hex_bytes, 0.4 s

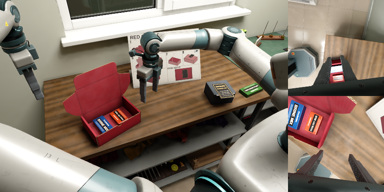R 23 618 703, -1 100 0, 59 1 81, 84. L -361 439 510, 0 100 0, -62 0 79, 30. Base. Camera 751, 0 67 74, 100 0 0

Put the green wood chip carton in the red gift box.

45FC208028067F85775898027FF800800800800C45800800800
